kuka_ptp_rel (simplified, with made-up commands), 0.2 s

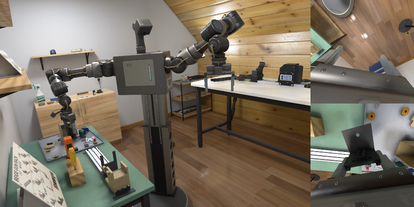R joints 85 71 -102 124 -77 -10 -18, 365 -435 1025, 0 0 -100, -34 -94 0, 80. L joints -5 123 9 120 -75 30 128, 354 512 1282, 0 0 -100, 0 100 0, 110. Torso joints 900. Base. Camera 1433 560 1527, -91 -33 -27, -31 95 -9

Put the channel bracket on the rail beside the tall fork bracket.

R: PTP_REL {A1 3.23, A2 -7.51, A3 -6.74, A4 2.94, A5 3.48, A6 -2.14, A7 -2.78}
R: GRIP(66.7)
L: PTP_REL {A1 -0.09, A2 -0.14, A3 -0.06, A4 0.05, A5 0.06, A6 -0.20, A7 0.03}
SET_torso({t1 1.3})
